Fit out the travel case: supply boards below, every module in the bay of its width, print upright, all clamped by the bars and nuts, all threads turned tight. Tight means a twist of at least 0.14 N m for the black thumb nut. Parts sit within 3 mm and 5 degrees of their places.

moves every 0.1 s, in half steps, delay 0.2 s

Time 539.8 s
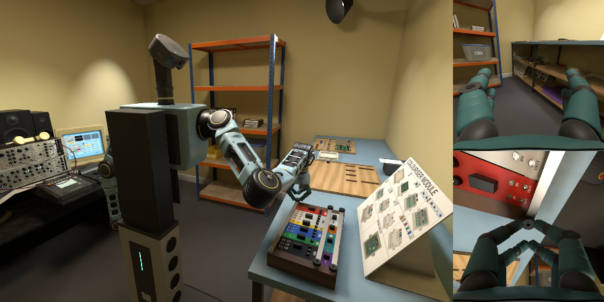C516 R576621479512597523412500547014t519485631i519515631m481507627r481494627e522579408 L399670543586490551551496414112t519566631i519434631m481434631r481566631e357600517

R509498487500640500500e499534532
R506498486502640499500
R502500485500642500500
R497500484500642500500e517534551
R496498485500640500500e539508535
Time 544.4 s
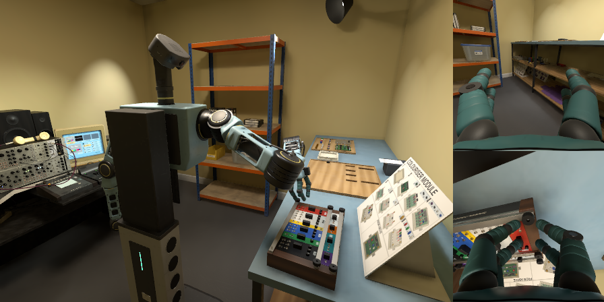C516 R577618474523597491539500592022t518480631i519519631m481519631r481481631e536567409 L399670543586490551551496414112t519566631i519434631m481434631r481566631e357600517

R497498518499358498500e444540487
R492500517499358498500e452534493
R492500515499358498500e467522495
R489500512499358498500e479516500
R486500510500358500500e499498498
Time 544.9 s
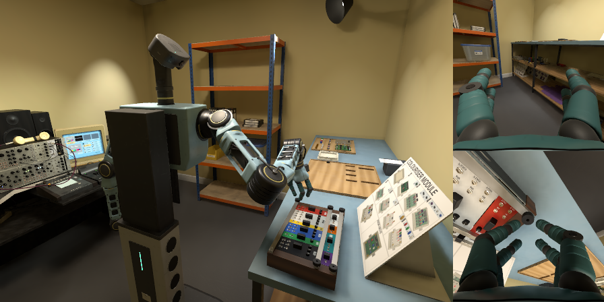C516 R577618478520597516440500580022t518480631i519519631m481520631r481481631e525575406 L399670543586490551551496414112t519566631i519434631m481434631r481566631e357600517

R483500507500358500500e510500505
R482502503500358500500e521494508
R484504501502356499500
R485506498502366499500
R489508497502392499500
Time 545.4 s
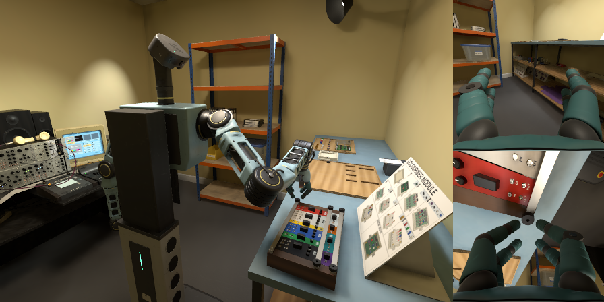C516 R573618480497597525401500488022t518480631i519519631m481520631r481481631e527575407 L399670543586490551551496414112t519566631i519434631m481434631r481566631e357600517

R490506495500418500500
R492506494500434500500
R494504493499440498500e536442496
R494504495500452500500e543416492
R496502499
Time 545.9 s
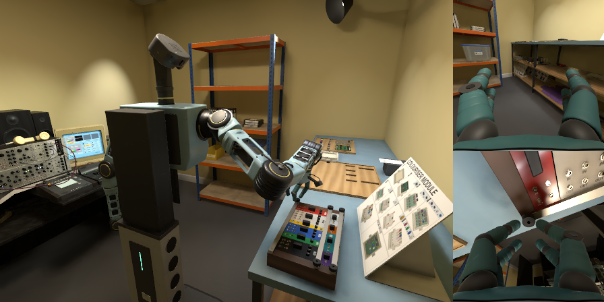C516 R571620479483596520426500433022t518480631i519519631m481520631r481481631e534569408 L400670543586490551551496414112t519566631i519434631m481434631r481566631e357600517

R496500501500488500500
hold
hold
hold
R500502500500506500500t500504500i500495500m500495500r500505500
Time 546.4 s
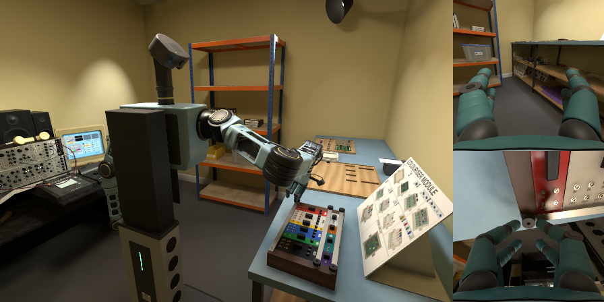C516 R570620479480597516438500421022t518480631i519519631m481520631r481481631e538560407 L400670543586490551551496414112t519566631i519434631m481434631r481566631e357600517

R501504502500514500500
R501504502500522500500t500504500e487522498
R503502503500534500500t500501499i500496498m500498499r500502499e475542499
R506500505500568500500t500504498i500490496m500494497r500507497e455574503
R510500507500602500500t500508497i500486494m500489495r500511495e442578502
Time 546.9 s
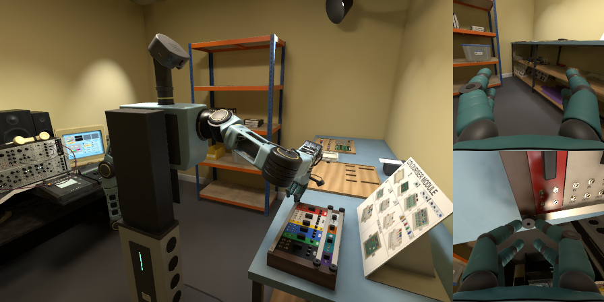C516 R571621479481597518432500427018t518483631i519517632m481515631r481485631e536563407 L399670543586490551551496414112t519566631i519434631m481434631r481566631e357600517

R512500507500628500500
R514500506500636500500t500508497i500485494m500492497r500508497
R516500504500640500500i500485495
R515500500502640499500m500496499
R515500496502640499500
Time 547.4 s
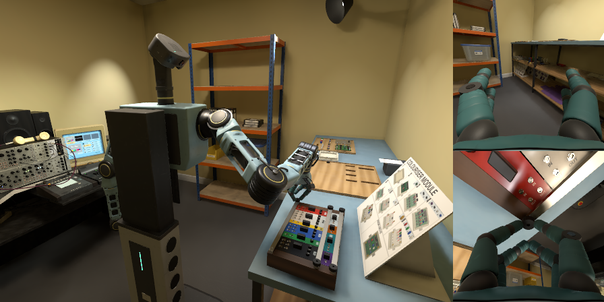C516 R574621480499597525400500497015t518485630i519516631m481507627r481494627e525576407 L399670543586490551551496414112t519566631i519434631m481434631r481566631e358600517

R514500492502640499500
R512500490500640500500e492534523
R509500489500640500500e501534531
R506500486500640500500
R504500484500640500500
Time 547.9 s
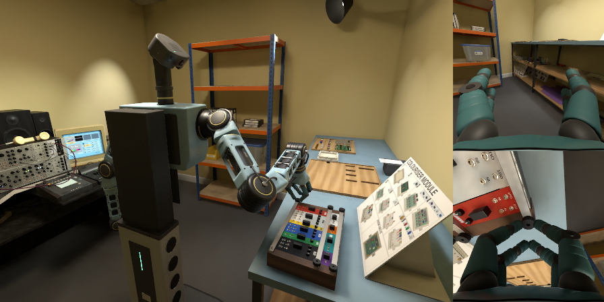C516 R577621478523597512455500589014t518484630i519515631m481507628r481494628e521584411 L399670543586490551551496414112t519566631i519434631m481434631r481566631e357600517

R499500484500640500500e517536551
R496500485500640500500e539508535
R494500485500640500500e557480517
R490500486500640500500e566460506
R488500487500642500500e564456505
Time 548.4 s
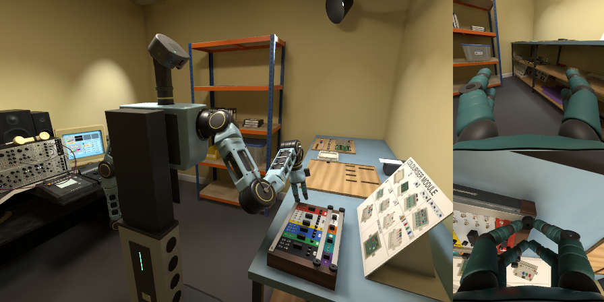C516 R577621474523597489545500590014t518484630i519515631m481507628r481494628e526588419 L399671543586490551551496414112t519566631i519434631m481434631r481566631e357600517

R485498490500642500500e557454504
R484498494500642500500e551454502
R482498497500640500500e538462502
R482500501500640500500e527472500
R482500503500640500500e521470494
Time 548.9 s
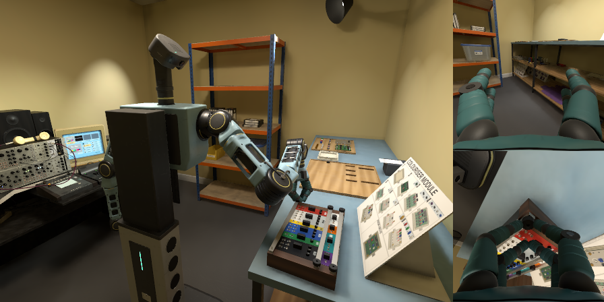C516 R574621472500597474600500497014t518484630i519515631m481507628r481494628e538579420 L400670543586490551551496414112t519566631i519434631m481434631r481566631e357600517

R483500507500640500500e518460484
R484498511500640500500e516450475
R487498514500640500500e508450471
R490498515500640500500e490478474
R494498516501640502500e471512479
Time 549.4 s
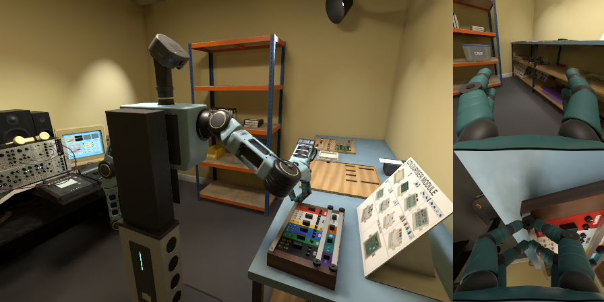C516 R570621474478597487549500413014t518484630i519515631m481507628r481494628e542571416 L400670543586490551551496414112t519566631i519434631m481434631r481566631e357600517

R497500518502634499500e458536485
R498500513500596500500
R498498507500550500500
hold
hold
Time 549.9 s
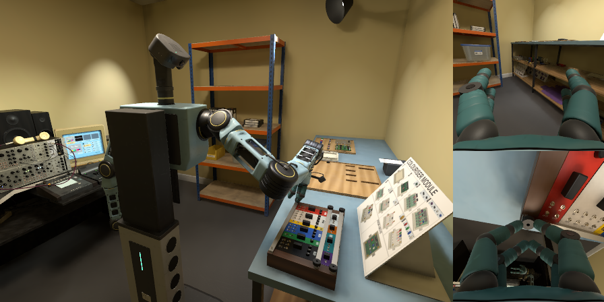C516 R570621477475597508469500405014t518484630i519515631m481507628r481494628e536574413 L400670543586490551551496414112t519566631i519434631m481434631r481566631e357600517

hold
hold
R496498501499490498500t500506499i499489496m500497499r500503499
R498496499499476498500t500502500i500496499m500499500r500501500
R496492495500436500500t500499500i500501500m500501500r500499500
R497488490500394500500t500497500i500503500m500503500r500497500
